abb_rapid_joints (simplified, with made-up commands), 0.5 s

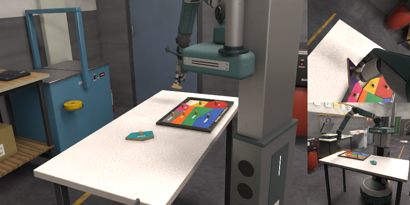R joints 30 63 84 28 53, 557 -246 922, -2 56 -82, 14 -82 -56, 2, tips 15 35 124, 16 59 126, 6 44 68. Torso joints 830. Base. Camera -569 985 1369, 70 -64 -32, -69 -72 -5
MoveAbsJ [30.0,63.0,84.2,28.3,52.7], v10, fine, tool0;
g_MoveTo 1.7;
Set_thumb [15.0,34.6,124.4];
Set_index [16.2,58.8,125.8];
Set_middle [6.0,43.8,67.8];
Set_torso [829.7];
Set_base [0.0,0.0,0.0];

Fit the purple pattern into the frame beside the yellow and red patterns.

MoveAbsJ [33.8,65.1,79.3,44.5,83.5], v150, fine, tool0;
g_MoveTo 0.5;
Set_thumb [15.0,39.1,122.8];
Set_index [16.2,53.3,123.9];
Set_middle [5.9,43.8,67.1];
Set_base [-0.2,0.0,0.0];
